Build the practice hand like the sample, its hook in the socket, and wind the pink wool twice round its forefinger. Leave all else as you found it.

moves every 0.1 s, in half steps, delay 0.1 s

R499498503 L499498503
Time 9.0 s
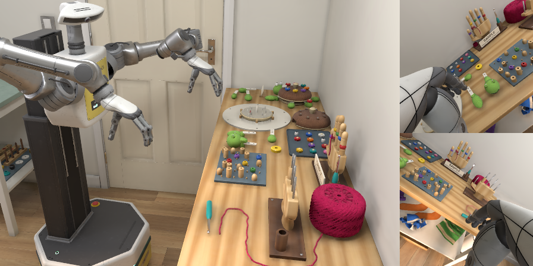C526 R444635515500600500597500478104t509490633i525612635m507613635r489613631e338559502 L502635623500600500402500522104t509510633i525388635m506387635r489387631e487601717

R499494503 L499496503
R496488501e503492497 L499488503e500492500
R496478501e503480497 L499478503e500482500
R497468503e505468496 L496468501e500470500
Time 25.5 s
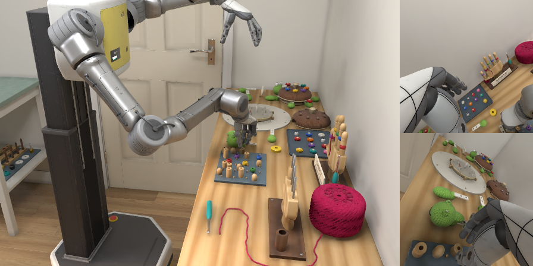C526 R540673579500600500556501583021t515532635i525569635m507569635r489544572e458628505 L534576591500600500402500522104t509510633i525388635m506387635r489387631e518543685

R496522500
R496508501t501503500i500498500m500499500
R498502501t501506500i500495500m500496500
R498502501t501506500i500495500
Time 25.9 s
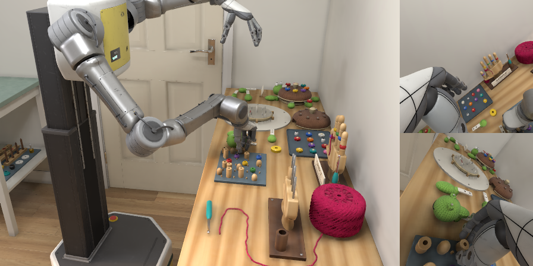C526 R540678579500600500556500583021t515532635i525569635m507569635r489544572e457630506 L534576591500600500402500522104t509510633i525388635m506387635r489387631e518543685

Rt501506500i500495500m500496500
R497500499t500501499i500499499m500501500
Rt501506498i500497499m500498499r500500499
Rt501512496i499495498m500495498r500500497
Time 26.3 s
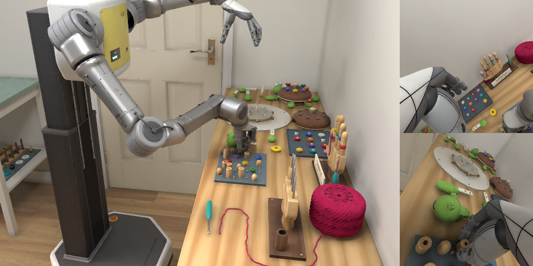C526 R540679579500600500556500583013t516536635i526565636m507566635r489544572e457630506 L534576591500600500402500522104t509510633i525388635m506387635r489387631e518543685

R498496501t501510497
R498486501t501509497r500500497
R497470499t501509497r500500497
R500442494t501509497r500500497
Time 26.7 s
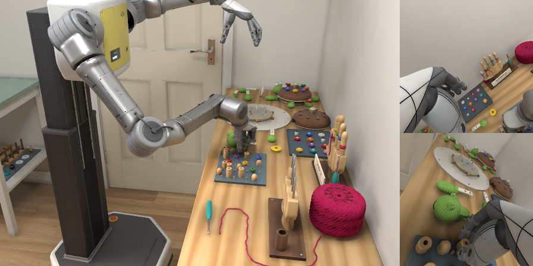C526 R540678579500600500556500583011t517538634i526565635m507566635r489544568e457630506 L534576591500600500402500522104t509510633i525388635m506387635r489387631e518543685

R500420483500502500500t501510497i499494498r500500497e512480482
R500422452500510500500t501510497r500500497
R503436421500518500500t501512497i499493498m499494498r500501497
R503450400500522500500t501513496r500501497
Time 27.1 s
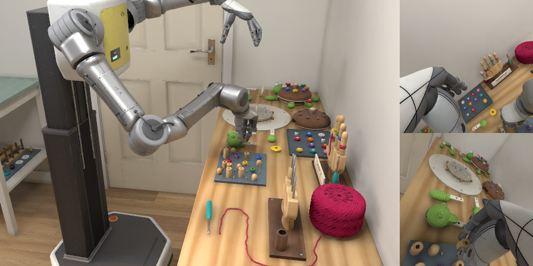C526 R540664574500600500559500581010t517538634i526564635m507566635r489544564e458627501 L534576591500600500402500522104t509510633i525388635m506387635r489387631e518543685

R504458391500522500500t501513496
R504462391500522500500t501512496r500501498
R505462393500524500500t501512496i498492497
R505464393500524500500t500512496r499502499
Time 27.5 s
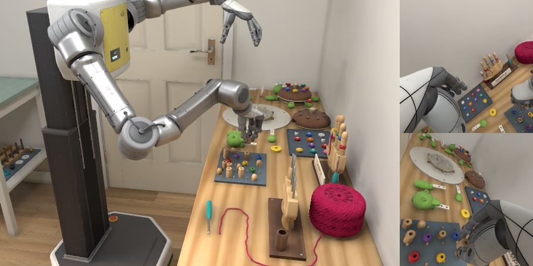C526 R542655552500600500571500571009t517539634i526565635m506564635r489545561e452623489 L534576591500600500402500522104t509510633i525388635m506387635r489387631e518543685

R505462393500524500500t500512496
R505462393500524500500t500512496
R505462393500522500500t500512496
R506464392499522498500t500512496
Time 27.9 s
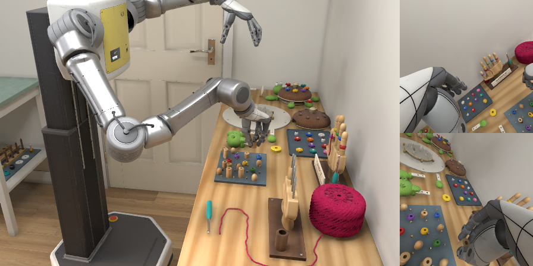C526 R543647530500600501582499557009t517539634i526564635m506565635r489547560e446618478 L534576591500600500402500522104t509510633i525388635m506387635r489387631e518543685

R505462393499524498500t500512496
R505462393500524500500t500512496
R503462393498522501500t500512496
R505462395498522501500t500512496
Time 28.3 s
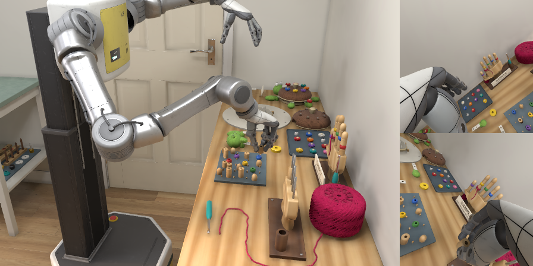C526 R545640507501600501591498542009t517539634i526564635m506564635r488547560e441612470 L534576591500600500402500522104t509510633i525388635m506387635r489387631e518543685

R505462395499524498500t500512496
R505462393499524498500t500512496
R505462395500524500500t500512496
R510462397500524500500t500512496
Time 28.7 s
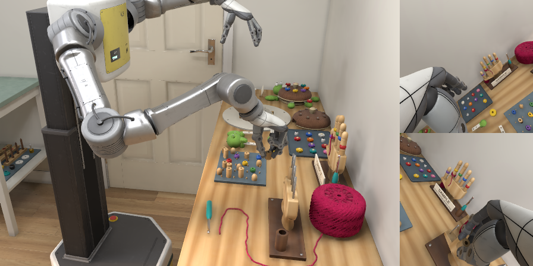C526 R546632484502600501596498527009t517539634i526564635m506564635r488547560e438606463 L534576591500600500402500522104t509510633i525388635m506387635r489387631e518543685

R521466401499524498500t500512496
R543482425497524499500t499512496
R564496451497522499500t499512496
R556514480497516499500t499512496
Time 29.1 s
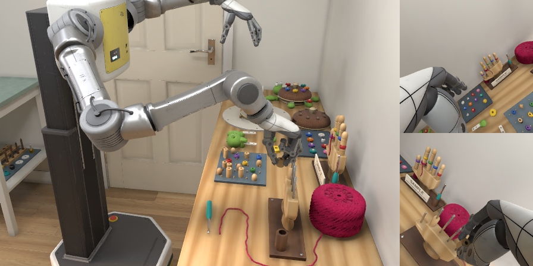C526 R552626463502600501600498509009t517539634i526564635m506564635r488547560e441599461 L533576591500600500402500522104t509510633i525388635m506387635r489387631e518543685

R533524497497508499500t499512496
R510518503t499512496m501495497
R500504504t499512496
R497498503t499512496
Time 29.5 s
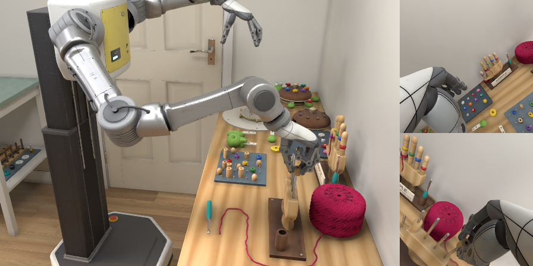C526 R560630460502600501600498502009t517539634i526564635m506564635r488547560e448599465 L534577591500600500402500522104t509510633i525388635m506387635r489387631e518543685

Rt499512496m500495498
Rt499512496
Rt499512496
R500496504t499512496
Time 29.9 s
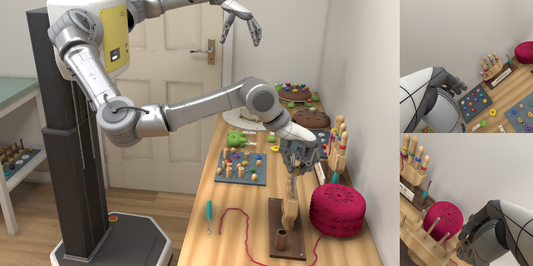C526 R560630460502600500600498502010t517538634i526564635m507565634r488547560e448599466 L533576591500600500402500522104t509510633i525388635m506387635r489387631e518543685

R499496507t499512496
Rt499512496
Rt499512496
Rt499512496
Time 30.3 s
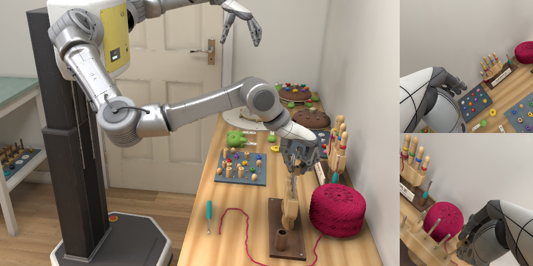C526 R560630460502600500600498502010t517538634i526564635m507565634r488547560e448599466 L534576591500600500402500522104t509510633i525388635m506387635r489387631e518543685

Rt499512496
R498498501t499512496
R496502500502500499500t499512496
R496504500t499512496
R496506501t499512496
R497504503t499512496
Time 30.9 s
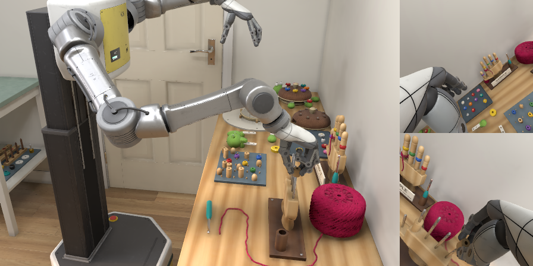C526 R560631460502600501600498502010t517538634i526564635m507565634r488547560e448600466 L533576591500600500402500522104t509510633i525388635m506387635r489387631e518543685

R497504503t499512496
R499504503t499512496
R498506501t499512496
Rt499512496
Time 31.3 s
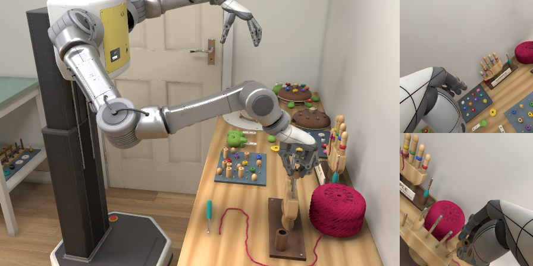C526 R560633460502600501600498502010t517538634i526564635m507565634r488547560e448601466 L534576591500600500402500522104t509510633i525388635m506387635r489387631e518543685

R497500503t499512496
Rt499512496
R499498503t499512496
Rt499512496
Rt499512496
R497504503t499512496
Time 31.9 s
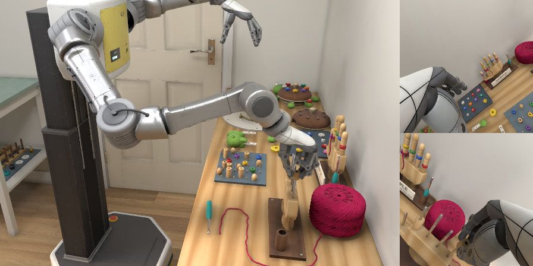C526 R560634460502600501600498502010t517538634i526564635m507565634r488547560e448601466 L534576591500600500402500522104t509510633i525388635m506387635r489387631e518543685

R497520503t499512496
R496540501t499512496
R498552501t499512496
R499554503t499512496
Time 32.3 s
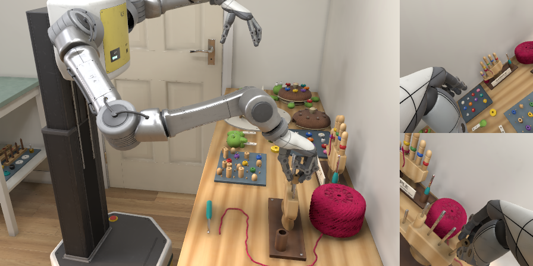C526 R560638460502600501600498502010t517538634i526564635m507565634r488547560e447603467 L533576591500600500402500522104t509510633i525388635m506387635r489387631e518543685

R497544503t499512496
R497532503t499507498i499495499m500497499
R496518501t500501500i500499500m500499500
Rt500499500i500501500m500501500
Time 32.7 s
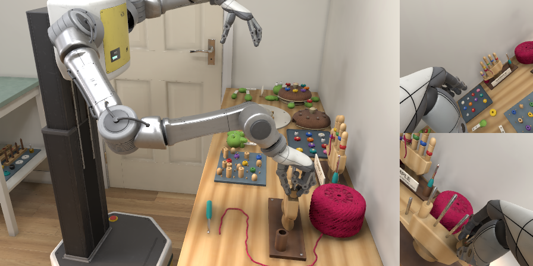C526 R560648460502600501600498502010t517538634i526564635m507565634r488547560e447607469 L534576591500600500402500522104t509510633i525388635m506387635r489387631e518543685

hold
R499498503t500499500i500501500m500501500
Ri500501500m500501500
Rt500497500i500503500m500504500
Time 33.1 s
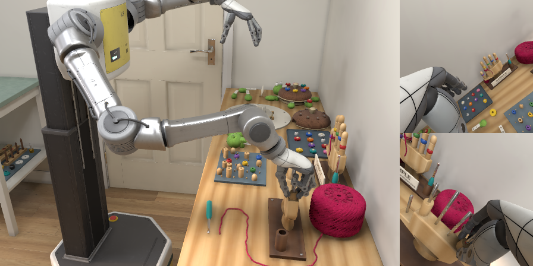C526 R560649460502600501600498502013t516536634i526566635m507566635r488547560e447607469 L533576591500600500402500522104t509510633i525388635m506387635r489387631e518543685

hold
R496488501t500497500m500502500r500499501
R496464501r500498505
R499436503r501497507
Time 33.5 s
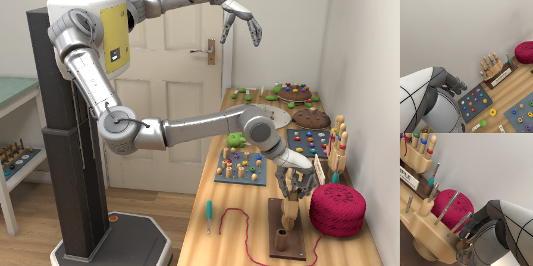C526 R560649460502600501600498502019t516534634i526569635m507570635r488547560e447607469 L534576591500600500402500522104t509510633i525388635m506387635r489387631e518543685

R499408503t500499500r501498507
R483404507500504500500m500500501r500499505
R450424516500510500500r500500504
R426462536501514502500
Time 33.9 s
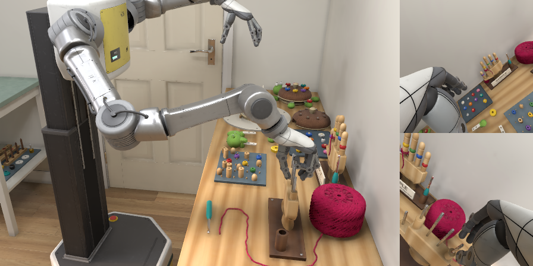C526 R559632460503600501600497501021t516532634i526569636m507570635r489544569e446601466 L534576591500600500402500522104t509510633i525388635m506387635r489387631e518543685

R430498562501518502500i499500500
R447526588501520502500
R465540602501520502500
R476542607501518502500
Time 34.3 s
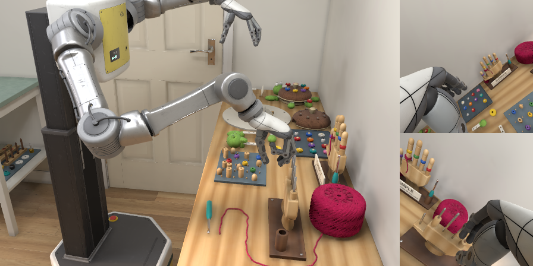C526 R546630472503600500599497489021t516532634i525569636m507570636r489544571e436608464 L533576591500600500402500522104t509510633i525388635m506387635r489387631e518543685

R478542608501518502500
R476542607501518502500
R475540605501518502500
R477540604501518502500
